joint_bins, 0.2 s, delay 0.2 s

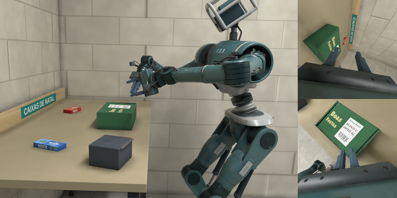R joints 44 54 -35 114 -108 76 4, 496 -208 155, 42 41 -81, 66 -75 -4, 13. L joints 84 53 -94 116 30 -24 -31, 545 71 214, 68 -64 -34, 27 -22 94, 50. Torso joints 348. Base. Camera 703 1277 388, -19 -96 -18, -98 19 2

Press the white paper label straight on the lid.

128 130 129 129 129 128 126 139 128 128 128 128 128 128 128 117 128 128 128 128
